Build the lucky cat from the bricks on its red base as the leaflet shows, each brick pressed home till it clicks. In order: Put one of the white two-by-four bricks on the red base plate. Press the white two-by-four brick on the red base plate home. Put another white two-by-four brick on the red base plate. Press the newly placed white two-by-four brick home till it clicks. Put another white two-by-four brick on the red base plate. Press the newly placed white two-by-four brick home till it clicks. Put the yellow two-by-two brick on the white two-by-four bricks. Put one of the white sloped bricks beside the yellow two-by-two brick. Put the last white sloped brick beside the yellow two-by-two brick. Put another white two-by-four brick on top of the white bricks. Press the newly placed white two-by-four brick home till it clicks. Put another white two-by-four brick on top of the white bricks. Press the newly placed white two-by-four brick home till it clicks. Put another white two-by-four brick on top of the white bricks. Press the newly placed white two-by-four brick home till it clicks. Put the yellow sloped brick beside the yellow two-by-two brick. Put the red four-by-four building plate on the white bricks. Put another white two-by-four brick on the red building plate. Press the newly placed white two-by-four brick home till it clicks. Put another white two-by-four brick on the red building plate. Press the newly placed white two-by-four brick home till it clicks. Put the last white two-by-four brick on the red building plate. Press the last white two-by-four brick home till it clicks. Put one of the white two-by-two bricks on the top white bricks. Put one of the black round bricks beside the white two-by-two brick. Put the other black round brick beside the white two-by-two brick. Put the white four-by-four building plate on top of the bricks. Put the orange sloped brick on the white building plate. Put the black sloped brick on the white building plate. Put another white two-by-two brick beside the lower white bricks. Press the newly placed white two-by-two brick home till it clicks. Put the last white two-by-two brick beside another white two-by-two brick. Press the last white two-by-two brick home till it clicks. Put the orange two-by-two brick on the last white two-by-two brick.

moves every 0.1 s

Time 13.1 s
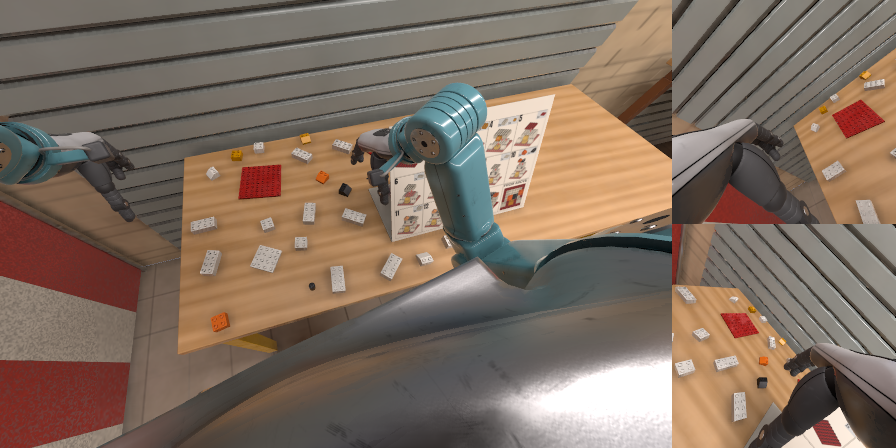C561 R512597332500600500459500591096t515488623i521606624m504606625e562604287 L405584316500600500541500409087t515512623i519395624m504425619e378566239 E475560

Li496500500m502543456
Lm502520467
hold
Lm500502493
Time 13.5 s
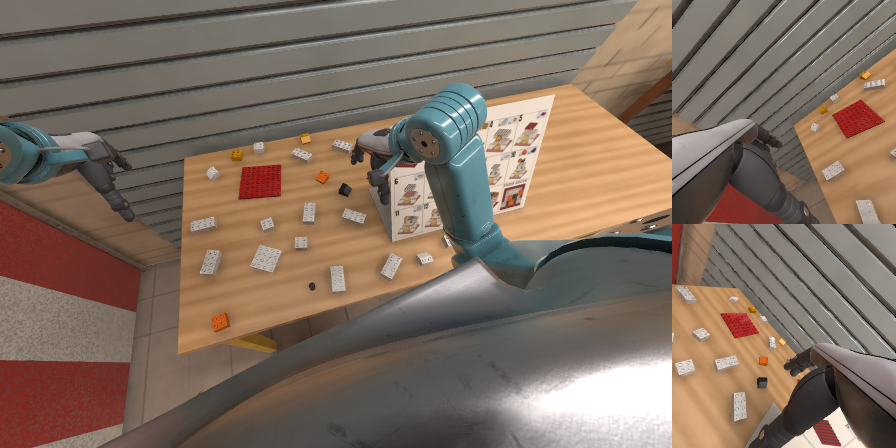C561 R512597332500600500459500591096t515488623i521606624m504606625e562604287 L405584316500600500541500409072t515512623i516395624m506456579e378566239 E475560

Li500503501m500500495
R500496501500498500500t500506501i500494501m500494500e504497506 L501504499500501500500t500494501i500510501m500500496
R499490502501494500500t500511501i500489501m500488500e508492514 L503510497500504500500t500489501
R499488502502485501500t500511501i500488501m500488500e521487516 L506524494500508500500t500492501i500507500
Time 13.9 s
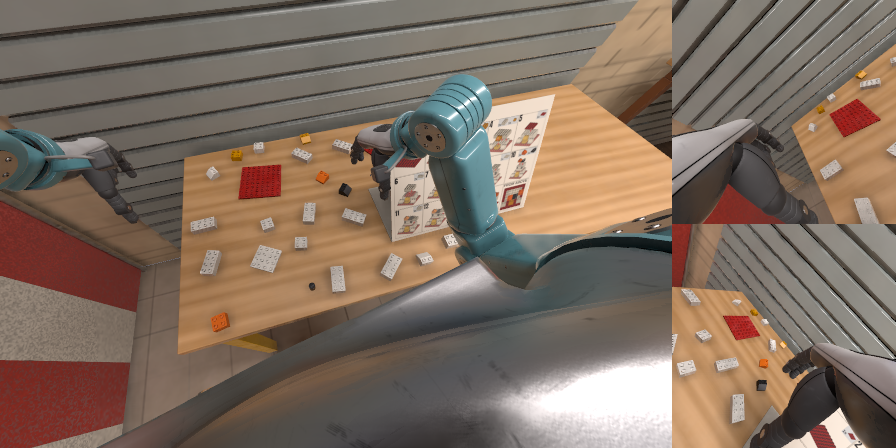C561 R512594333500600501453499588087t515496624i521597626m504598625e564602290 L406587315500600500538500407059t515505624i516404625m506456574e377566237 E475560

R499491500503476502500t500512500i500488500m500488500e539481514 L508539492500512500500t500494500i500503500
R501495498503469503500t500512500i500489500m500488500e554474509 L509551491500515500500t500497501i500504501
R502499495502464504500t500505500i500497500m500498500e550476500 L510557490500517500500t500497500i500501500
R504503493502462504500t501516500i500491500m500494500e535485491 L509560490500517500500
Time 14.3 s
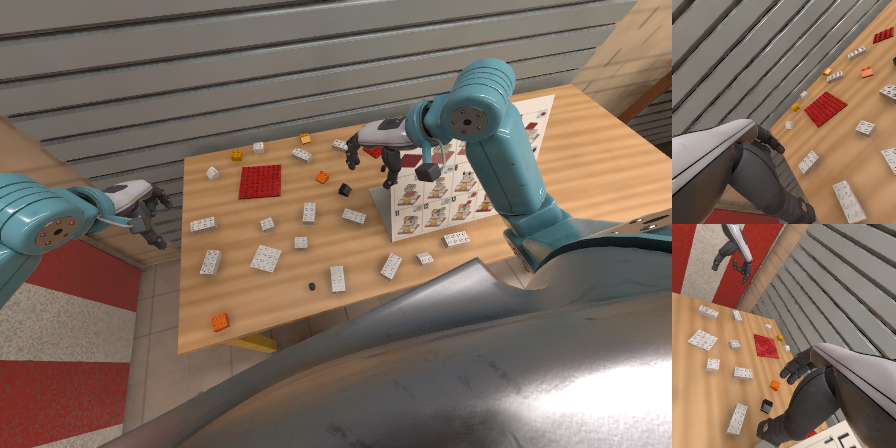C561 R512593332495600504418494557066t515507624i521587626m504588625e582593294 L410609311500600500516500401053t515500625i516407625m506456574e377573227 E475560

R504507492502462505500t500503500i500498500m500497500e523493488 L508561490500517500500
R505512490501463505500t500510500i500493500m500495500e517496489 L508558491500515499500
R507517488501463505500t499496500i500501500m500499500e512498490 L507552493500511499500
R508528486500464505500e508501487 L505541495501507500500
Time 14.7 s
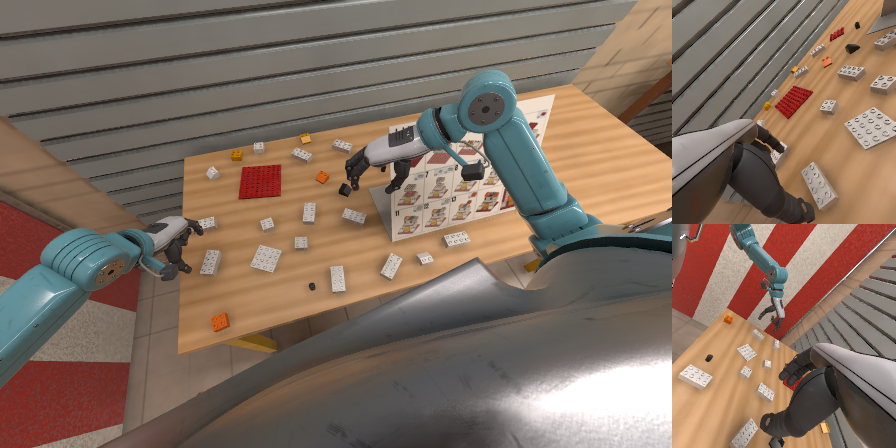C561 R515599327487599501401487505055t515513625i521582626m504584625e590591289 L413632308500600499497499400053t516500624i516406625m506456574e379579219 E475560

R509542484500467505500t500495500e505505484 L503528497
R507550485500475503500e502508482 L501515498500501500500
R505551490500487501500 L500506500
R503543494500495500500
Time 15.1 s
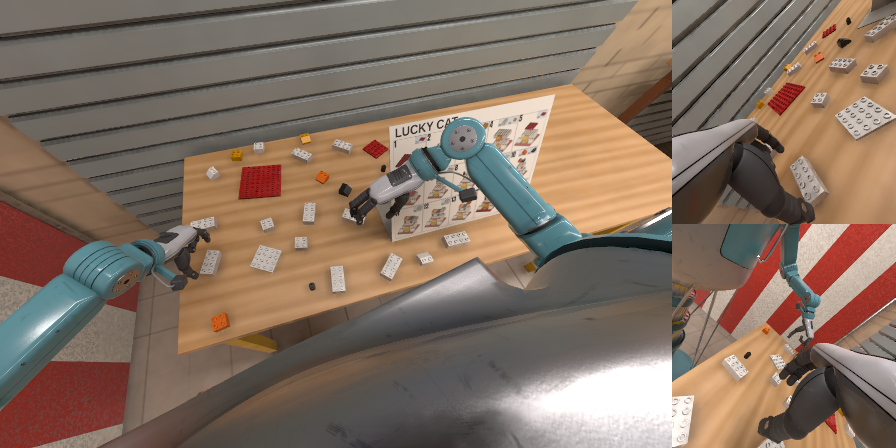C561 R517619321483598496405482476059t515510625i521584626m504585625e591594281 L413638307500600500495500400053t516500624i516406625m506456574e381582218 E475560

R501530497
R500516499
R500506500
hold
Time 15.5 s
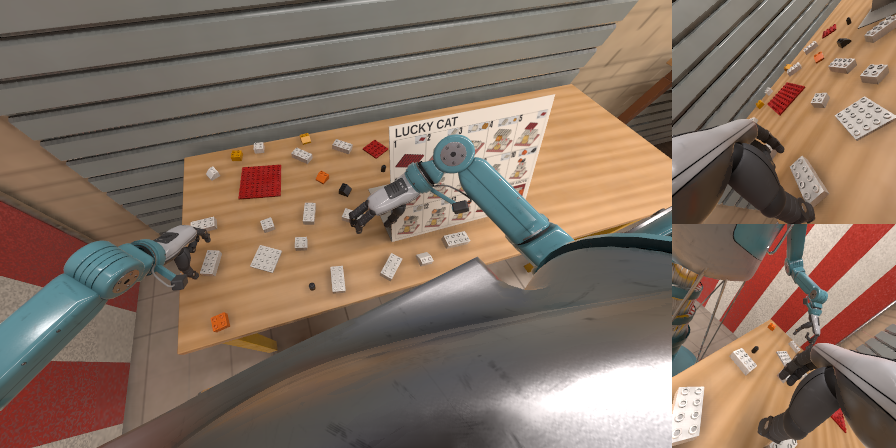C561 R517625321483598496405482475060t515510625i521584626m504585625e591595278 L413638307500600500495500400053t516500624i516406625m506456574e381582218 E475560

hold
L502506501
L503513501
L502518501
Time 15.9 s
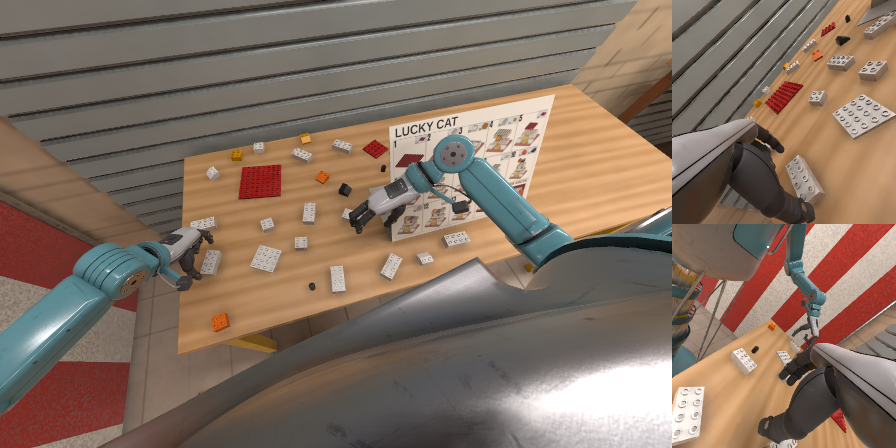C561 R517625321483598496405483475060t515510625i521584626m504585625e591595278 L414641308500600500495500400053t516500624i516406625m506456574e382583218 E475560

L501518500
L500517500
L500513500
L500507500
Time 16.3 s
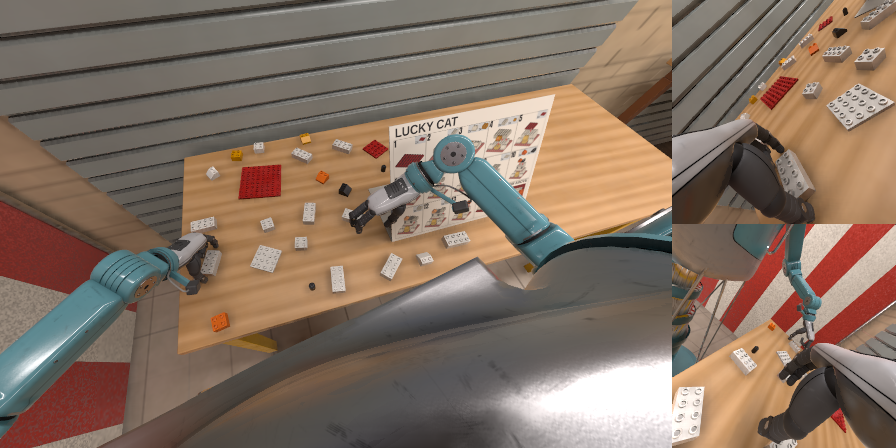C561 R517625321483598496405483475060t515510625i521584626m504585625e591595278 L414648308500600500495500400053t516500624i516406625m506456574e384585218 E475560

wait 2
L500500500t500497500i500505500
Lt500491500i500510500
Lt500488500i500514500
Lt500488500i500514500
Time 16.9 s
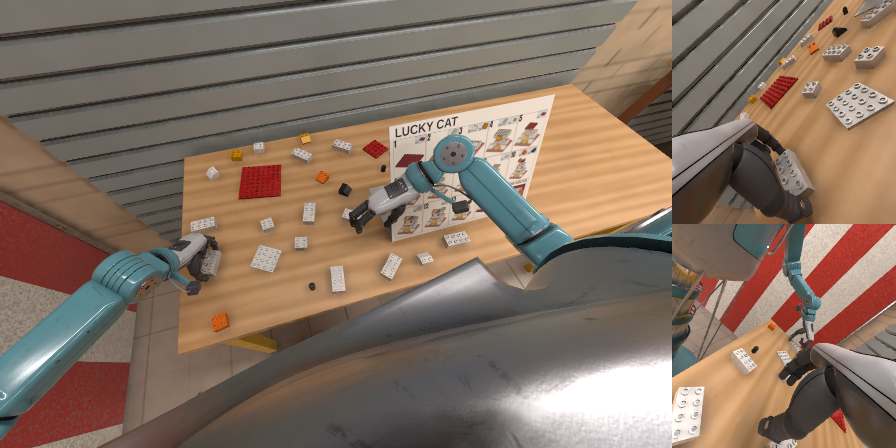C561 R517625321483598496405483475060t515510625i521584626m504585625e591595278 L414648308500600500495500400042t515493624i516415625m506456574e384586218 E475560

Lt499494500i499501500
Lt500497500i500503500
Lt500493500i500507500m500500497
Lt501492500i501511500
L500498500t501491500i501511500m500500497
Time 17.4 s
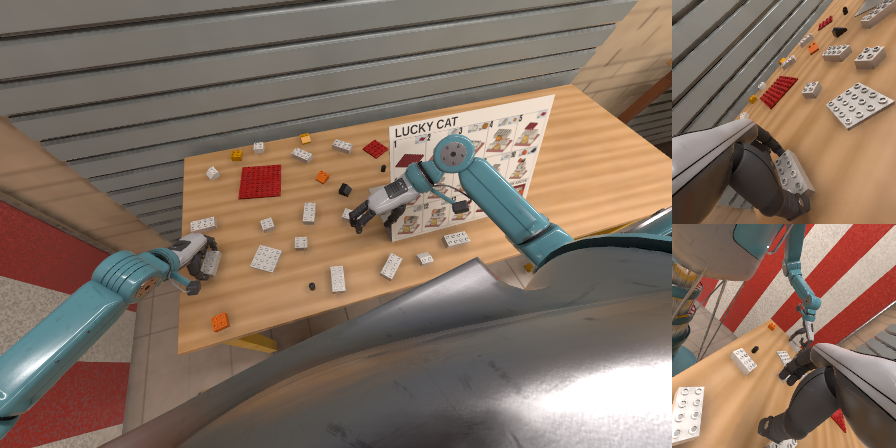C561 R517625321483598496405483475060t515510625i521584626m504585625e591595278 L414648308500600500495500400040t515491624i515417625m506456572e384586218 E475560

L500490500m500500497
L500481500m500500497
L500479500m500500497
L500482500
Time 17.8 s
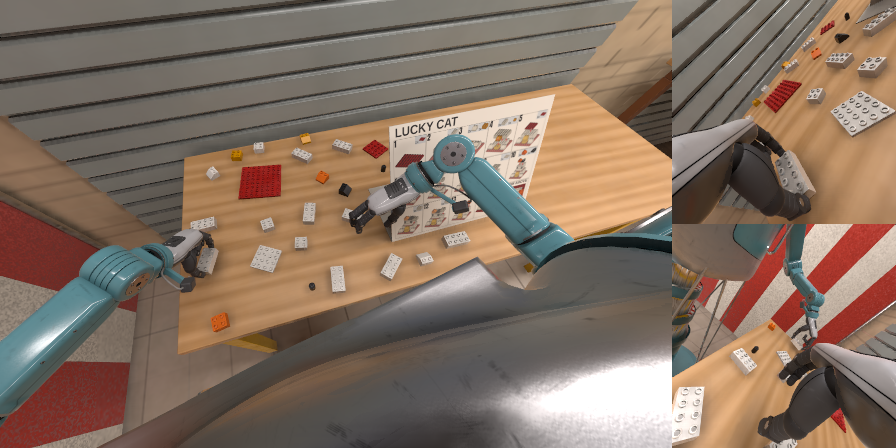C561 R517625321483598496405483475060t515510625i521584626m504585625e591595278 L414642308500600500495500400040t515492625i515418626m506456569e382584218 E475560

L500489500t500490499m500500497
hold
hold
Lt500490500m500500497
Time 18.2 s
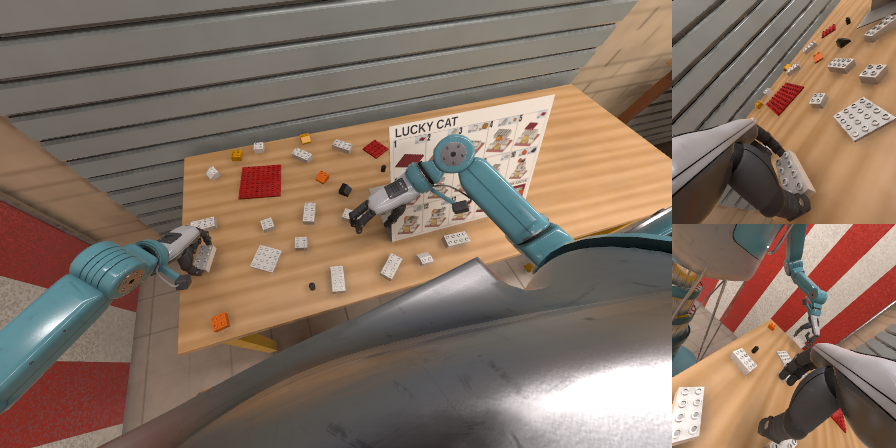C561 R517625321483598496405483475060t515510625i521584626m504585625e591595278 L414639308500600500495500400039t515491624i515418626m506456566e382583218 E475560

E502500
E516498
Lm500499499 E541495
E574492
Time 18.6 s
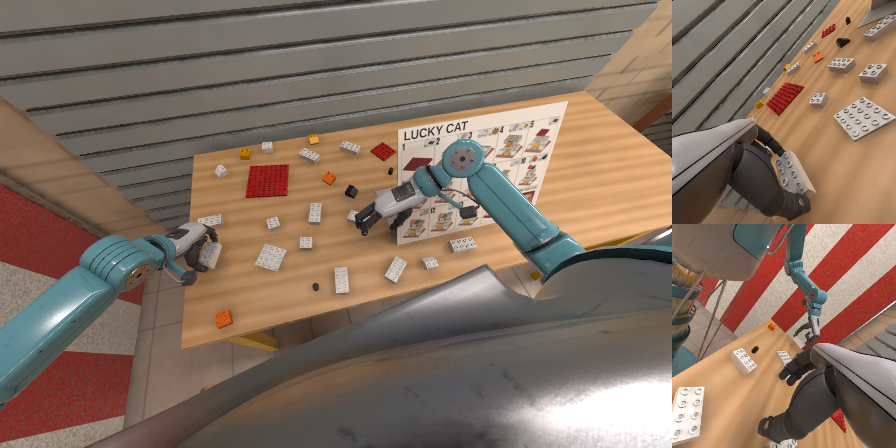C560 R523625319483598497403483482060t515510625i521584626m504585625e594595272 L419639313500600500488500401040t515491624i515418626m506456563e381583225 E479559

E605488
E629486
E643484
E646484
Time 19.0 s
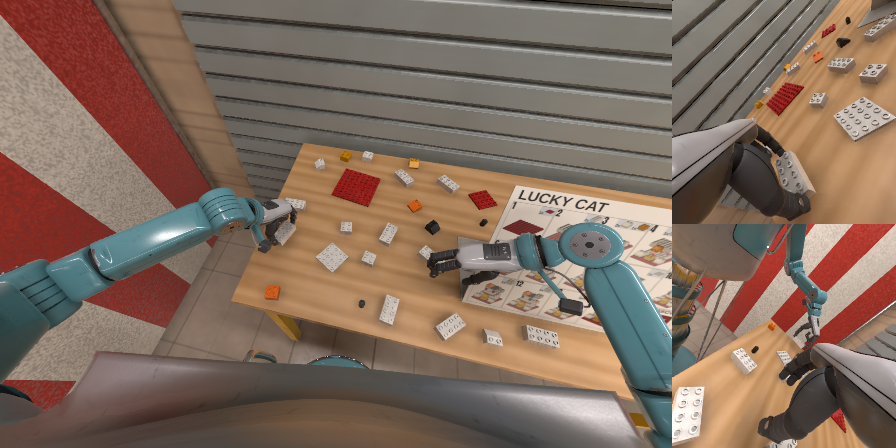C557 R562626292484598506407483532060t515510625i521584626m504585625e600596216 L469640338500600500440500420040t515491625i515418626m506455563e392584282 E509556

E637485
E617487
E588490
E553494
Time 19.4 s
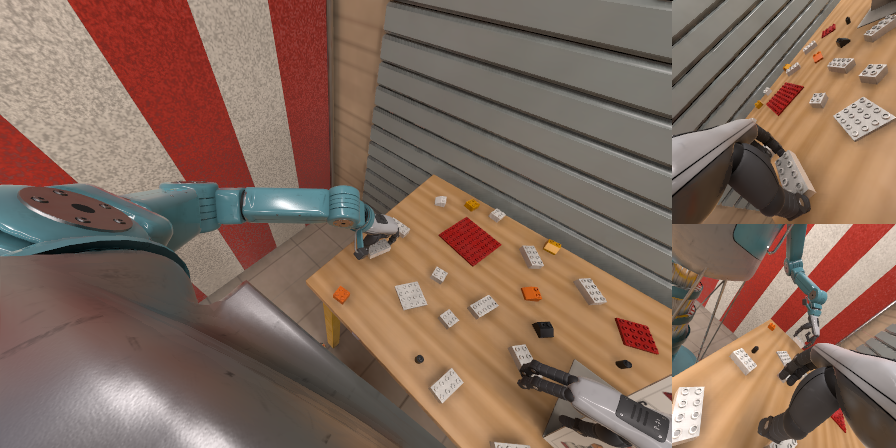C553 R584627247489598513437483576060t515510625i521584626m504585625e577597163 L528641335500600500407500462040t515491625i515418626m506455563e433585327 E540553

hold
hold
hold
hold
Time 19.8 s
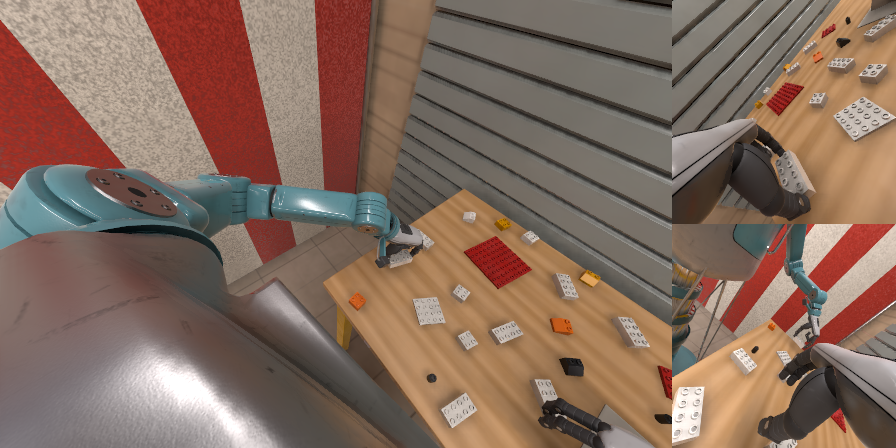C553 R585628239490598514444483581060t515510625i521584626m504585625e570597156 L537641332500600500404500471040t515491625i515418626m506455563e442585331 E545552

hold
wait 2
R500495500e506489495 L500495500e499500495
R500487500e513473490 L500486500500500499500e498498489
R501480500e516463488 L500479500e498494485
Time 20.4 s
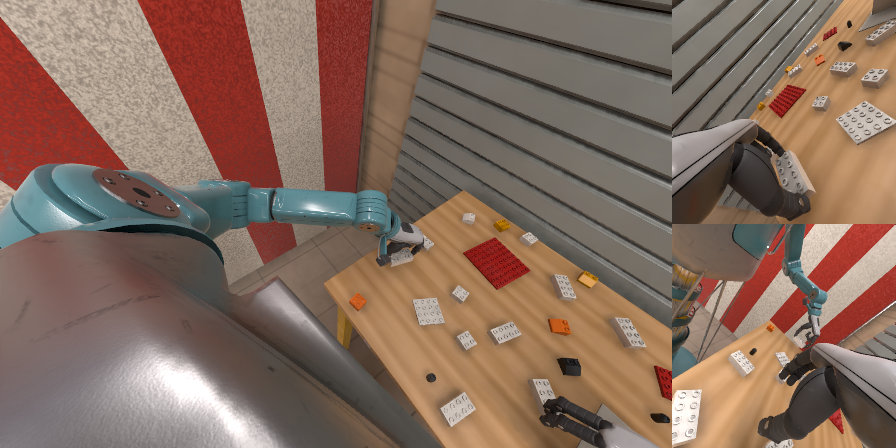C553 R586627240490599514444483581060t515510625i521584626m504585625e574596154 L538641332501600500404500471040t515491625i515418626m506455563e442588330 E545552

R500479499e513462490 L500479500e500491485
R500483500e510467492 L500484500e501492486
R500491500e509476494 L500491499e501499488
Re507488496 L500498500e501504492
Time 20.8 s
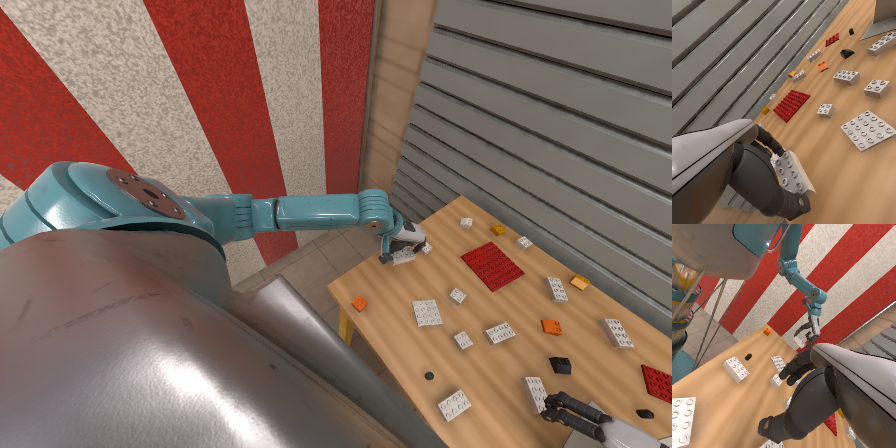C553 R587628241490599514444483581060t515510625i521584626m504585625e580589152 L540642334501600500404500471040t515491625i515418626m506455563e444592326 E545552

hold
hold
hold
hold
B500500497
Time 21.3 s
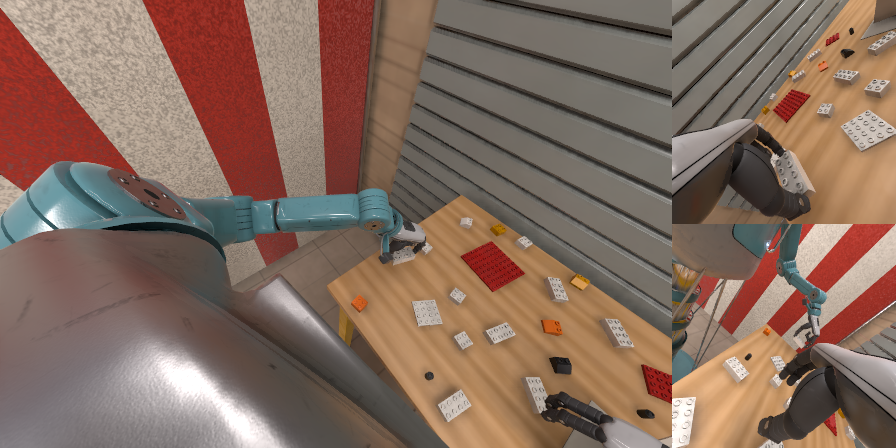C553 R587628241490598514444483581060t515510625i521584626m504585625e581587152 L540641334500600500404500471040t515491625i515418626m506455563e444593325 E545552

L500500500 B500502490
B500504480
B501505470
B501507461
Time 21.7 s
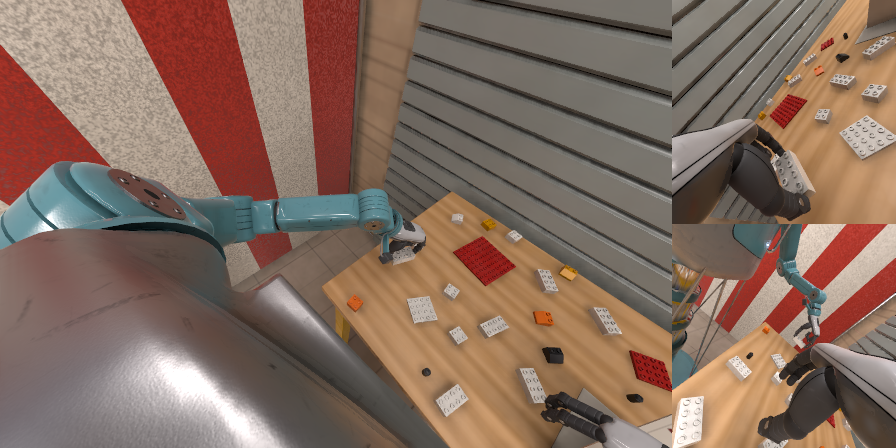C553 R587628241490598514444483581060t515510625i521584626m504585625e581587152 L540641334501600500404501471040t515491625i515418626m506455563e444593325 E545552

B501508453
B501509445
R500500500 B501511438
B502512433
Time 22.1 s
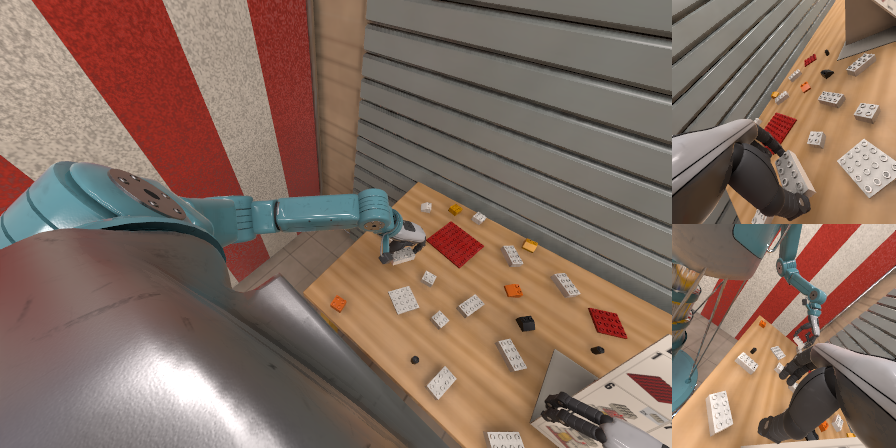C553 R587628241490598514444483581060t515510625i521584626m504585625e581588152 L540641334500600500404500471040t515491625i515418626m506455563e443593325 E545552

B502512429
B502513425
B502513423
B502513422
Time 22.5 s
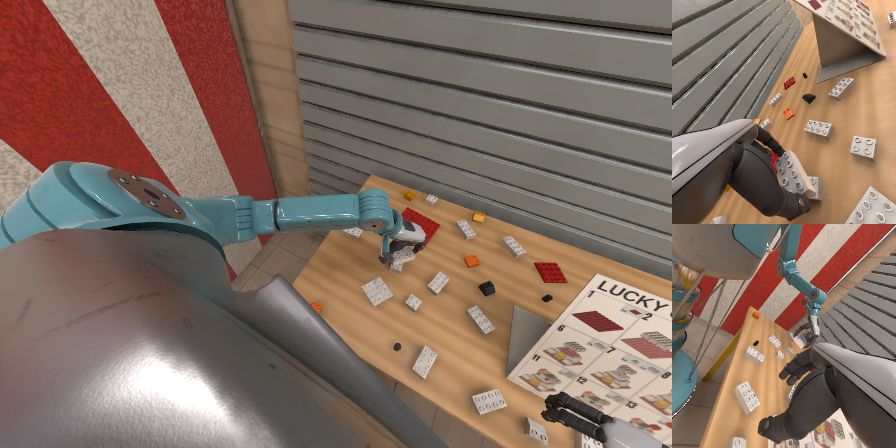C553 R587628241490598514444482581060t515510625i521584626m504585625e581588152 L540641334500600500404500471040t515491625i515418626m506455563e444593325 E545552

B502513423
B502513425
B502513428
B502512432
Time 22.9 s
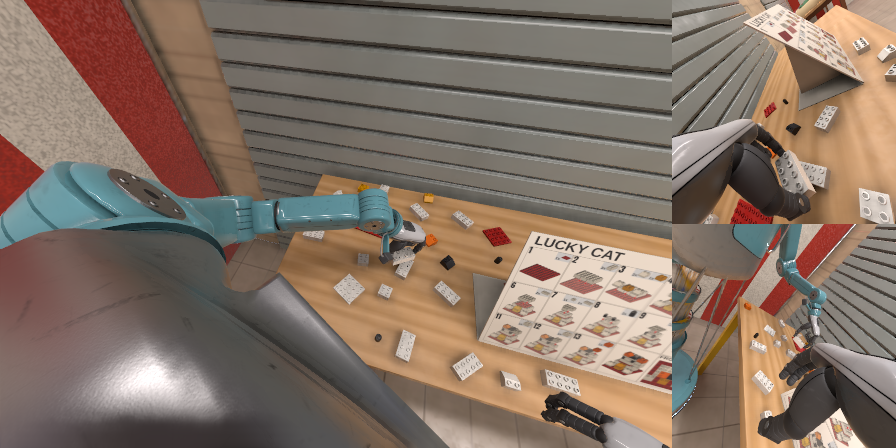C553 R587628241490598515444482581060t515510625i521584626m504585625e581588152 L540641334500600500404500471040t515491625i515418626m506455563e444593325 E545552

B501511438
B501509444
B501508452
B501507460
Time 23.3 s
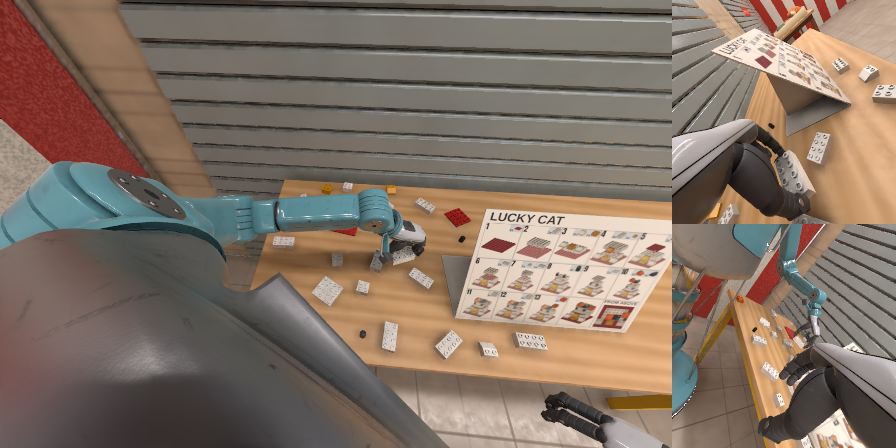C553 R587628241490598515444482581060t515510625i521584626m504585625e581588152 L540641334500600500404500471040t515491625i515418626m506455563e444593325 E545552

B501505469
B500504479
B500502489
hold
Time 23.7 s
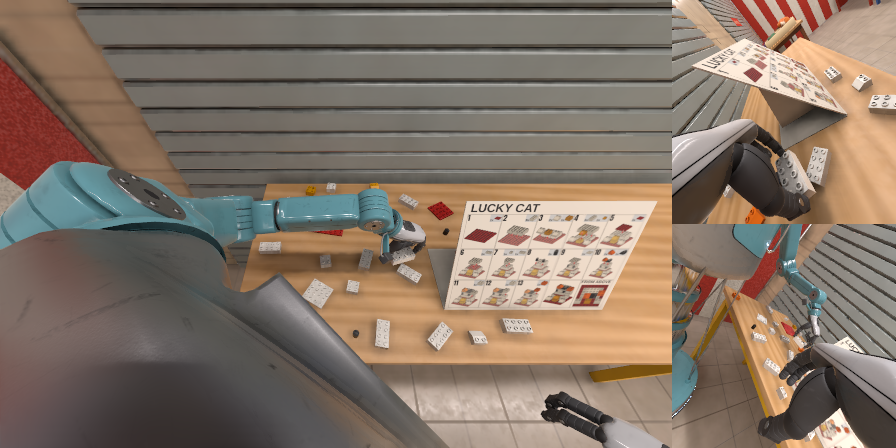C553 R587628241490598514444483581060t515510625i521584626m504585625e581588152 L540641334500600500404500471040t515491625i515418626m506455563e444593325 E545552

hold
L495496505500499500500
L488493512500496500500
L479494522500490500500
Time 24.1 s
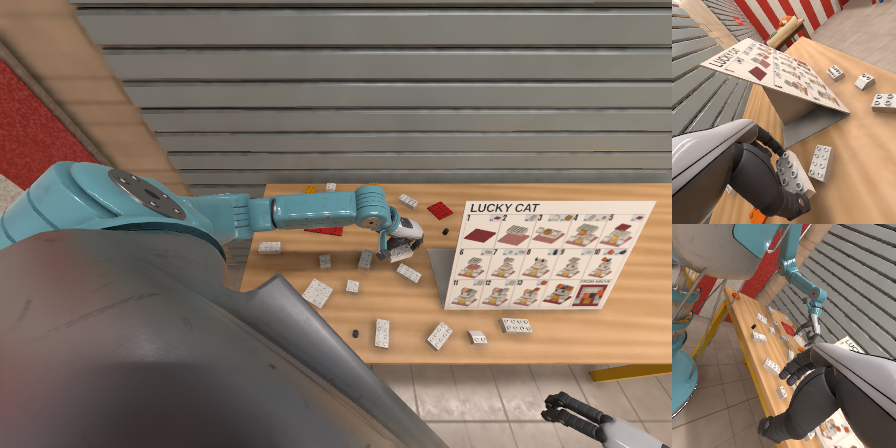C553 R587628241490598514444483581060t515510625i521584626m504585625e581588152 L537640336500600500405500468040t515491625i515418626m506455563e441592326 E545552

L471497530500484500500
L464501537500478500500
L460503540500474500500
L459505542500473501500
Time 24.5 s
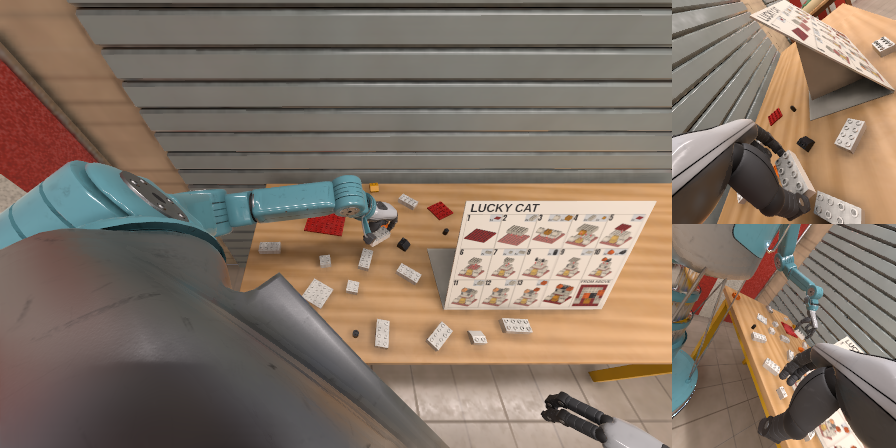C553 R587628241490598514444483581060t515510625i521584626m504585625e581588152 L523640351501600500419501442040t515491625i515418626m506455563e431589325 E545552

L459506542500472501500
L459507542500472500500
L459508542501472500500
L459510542501473501500
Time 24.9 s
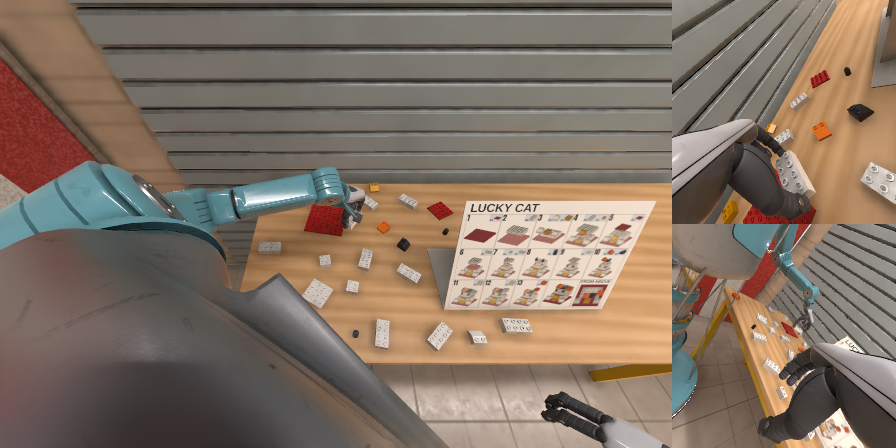C553 R587628241490598514444483581060t515510625i521584626m504585625e581588152 L506643369501600500449500414040t515491625i515418626m506455563e424588323 E545552

L460511541500474501500e497498500
L465512536500478501500
L471512530501484500500
L481514519500491500500
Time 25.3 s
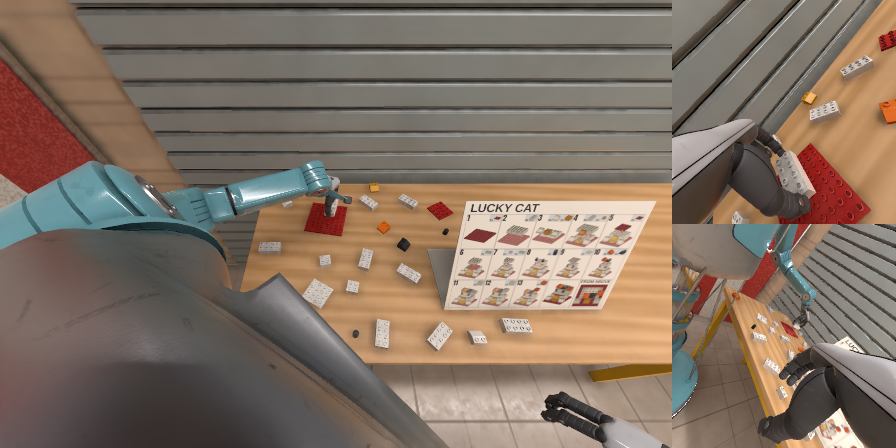C553 R587628241490598514444483581060t515510625i521584626m504585625e581588152 L491648385500600500479500402040t515491625i515418626m506455563e423588323 E545552

L491513509
L498508503
hold
hold
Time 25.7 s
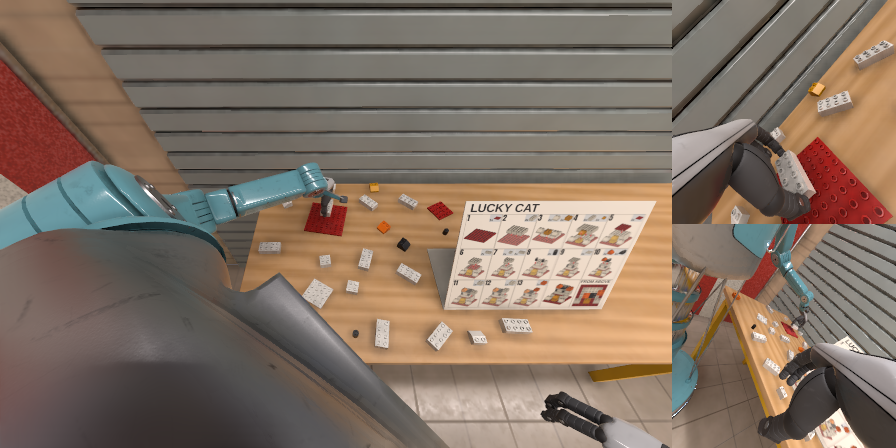C553 R587628241490598514444483581060t515510625i521584626m504585625e581588152 L488651387500600499482499402040t515491625i515418626m506455563e424589322 E545552

hold
hold
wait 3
L501505500
L501510500
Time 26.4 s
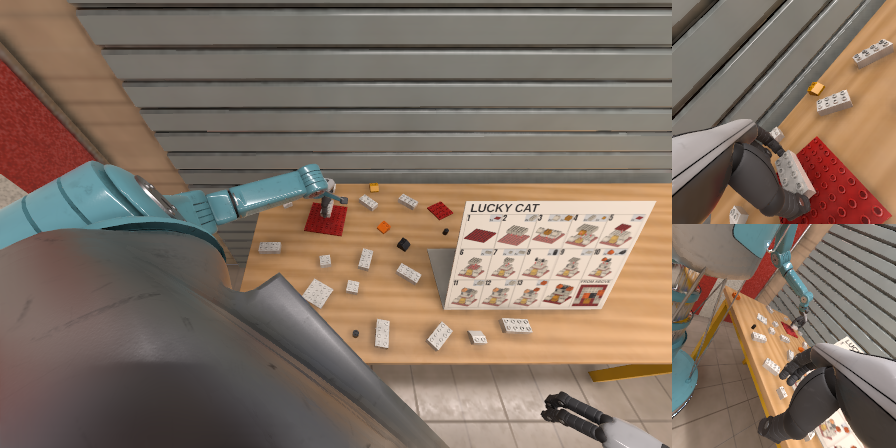C553 R587628241490598514444483581060t515510625i521584626m504585625e581588152 L488653387500600499482499402040t515491625i515418626m506455563e425589322 E545552

L501511500501499500500
L501510500
L500509500
L500506500
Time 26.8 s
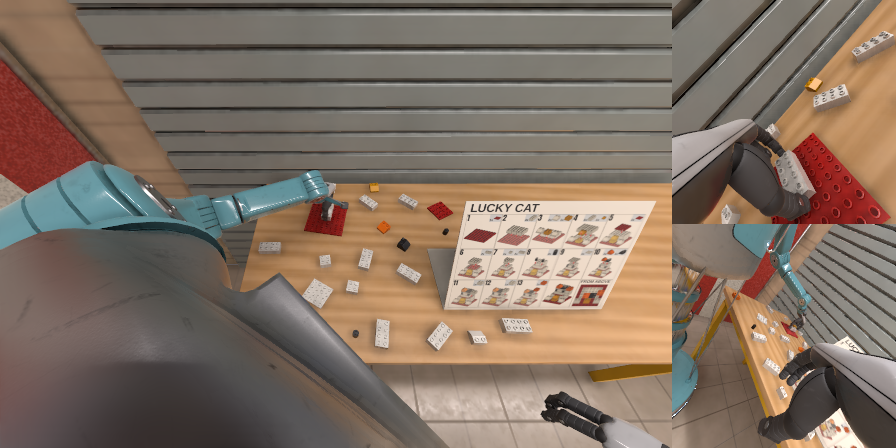C553 R587628241490598514444483581060t515510625i521584626m504585625e581588152 L489657387500600500483500402040t515491625i515418626m506455563e426591321 E545552

hold
L501501499
L501501500
L501501502
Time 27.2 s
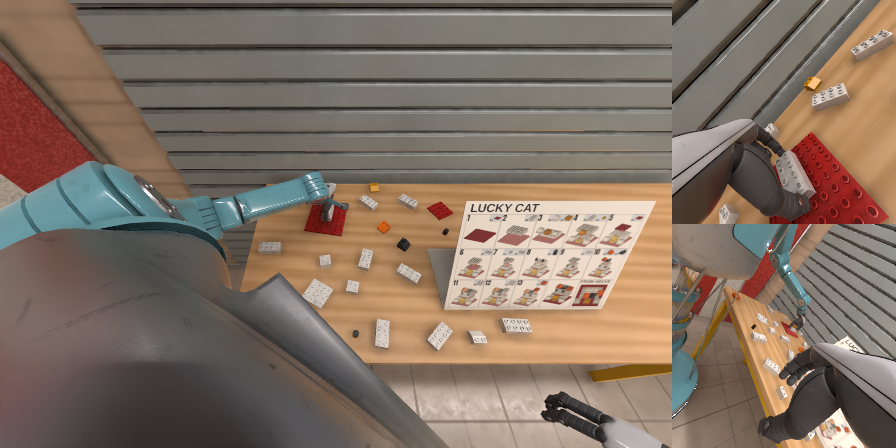C553 R587628241490598514444483581060t515510625i521584626m504585625e581588152 L489657387500600500483500402040t515491625i515418626m506455563e427591321 E545552

L499500502
L497500500
L498500498
L500500498
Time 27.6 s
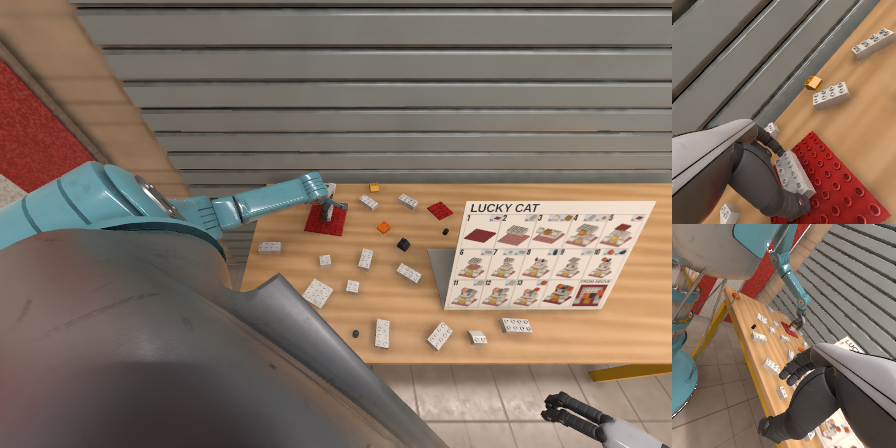C553 R587628241490598514444483581060t515510625i521584626m504585625e581588152 L488658387500600500483500402040t515491625i515418626m506455563e426591321 E545552

L502500499
hold
L502500500
hold
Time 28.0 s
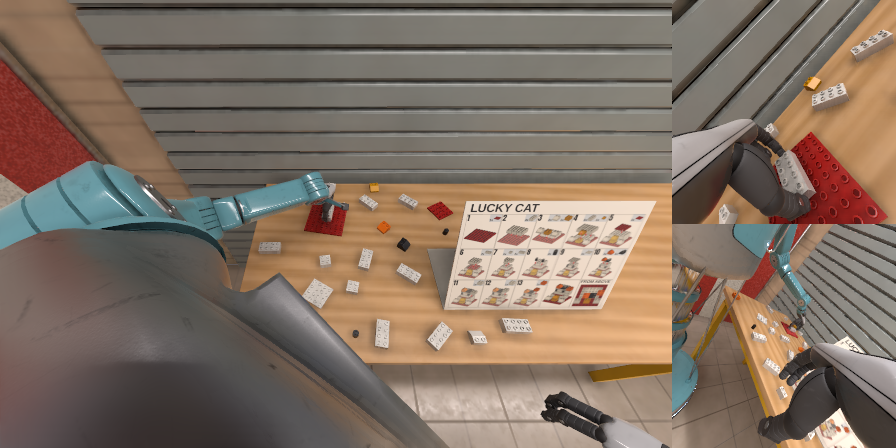C553 R587628241490598514444483581060t515510625i521584626m504585625e581588152 L489658387500600500483500402040t515491625i515418626m506455563e427592321 E545552

L500500500
Lt501490500
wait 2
L500498500
L500497500
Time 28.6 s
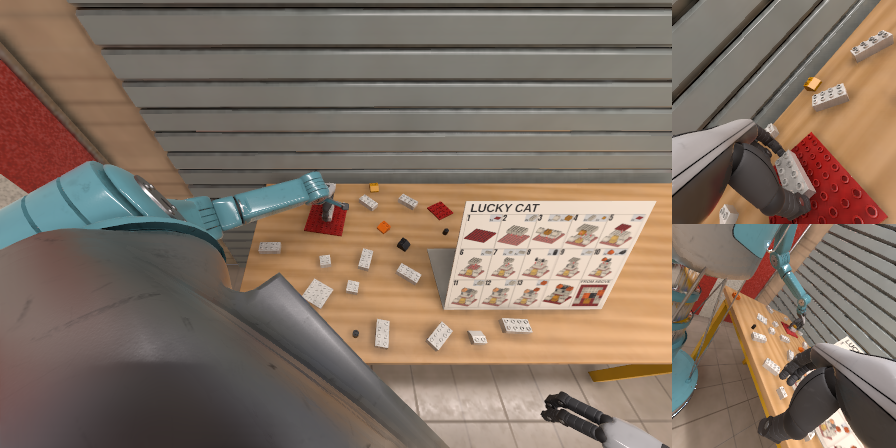C553 R587628241490598514444483581060t515510625i521584626m504585625e581588152 L489657387500600500483500402040t515491625i515418626m506455563e427591321 E545552

L499498500
hold
L499501500
L499503500
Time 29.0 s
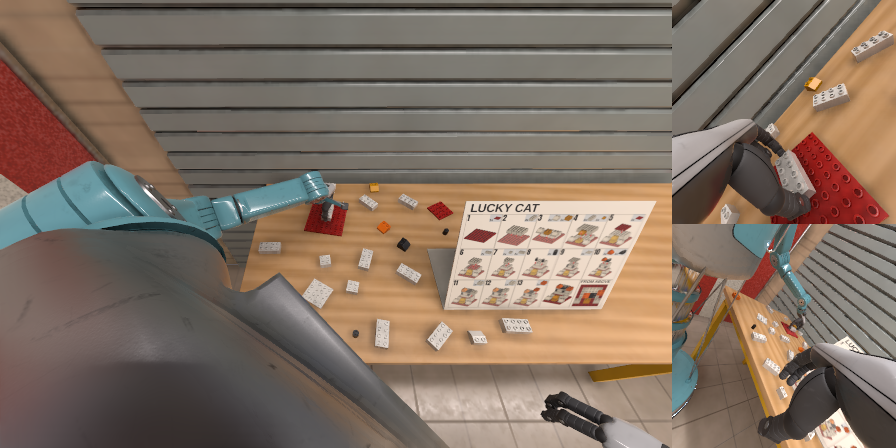C553 R587628241490598514444483581060t515510625i521584626m504585625e581588152 L489657387500600500483500402040t515491625i515418626m506455563e426591321 E545552

hold
L500501501
L499500501
L499500499
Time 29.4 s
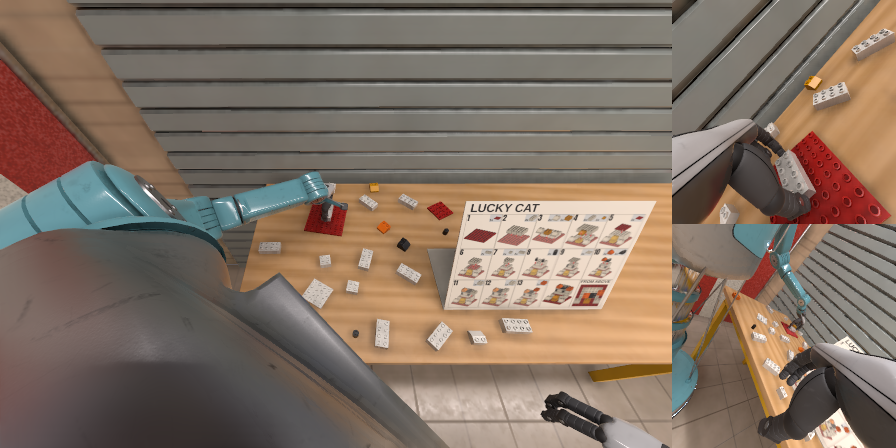C553 R587628241490598514444483581060t515510625i521584626m504585625e581588152 L488658387500600500483500402040t515491625i515418626m506455563e426591321 E545552

L500500498
L502500498
L503500500
L502500502
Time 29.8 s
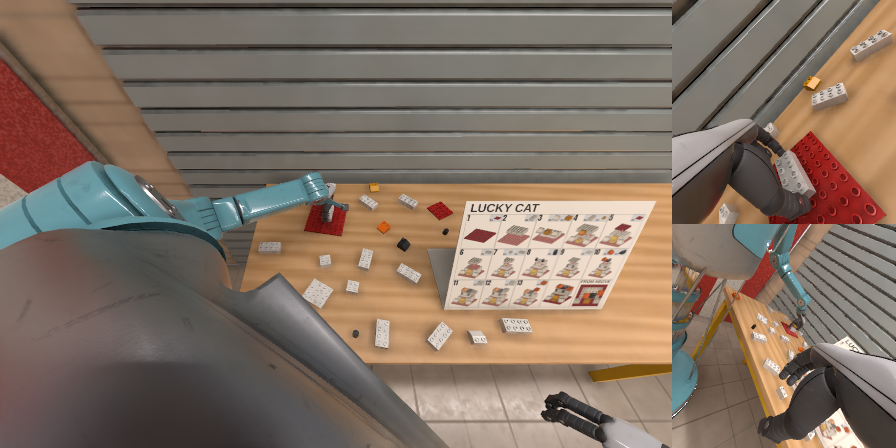C553 R587628241490598514444483581060t515510625i521584626m504585625e581588152 L489658387500600500483500402040t515491625i515418626m506455563e427592321 E545552

L500500502
L498500501
L498500501
hold
